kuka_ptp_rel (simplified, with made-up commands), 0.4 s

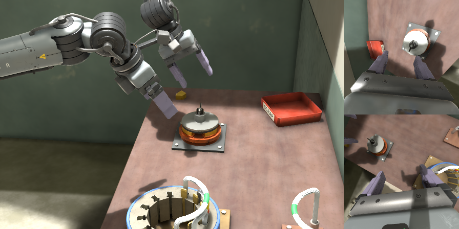R joints -11 -5 -35 107 21 -69 152, 395 38 247, 39 31 -87, 61 -79 -1, 94. L joints 22 55 -60 104 -28 -50 -172, 451 289 193, 47 5 -88, -88 -7 -47, 70. Torso joints 726. Base. Camera 579 -861 740, -15 85 -50, 99 15 -3

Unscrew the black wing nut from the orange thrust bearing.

R: PTP_REL {A1 -0.10, A2 -0.06, A3 0.10, A4 -0.12, A5 -0.12, A6 0.17, A7 -0.01}
L: PTP_REL {A1 9.64, A2 0.27, A3 -12.95, A4 -2.06, A5 4.24, A6 2.05, A7 -0.41}
SET_torso({t1 1.0})
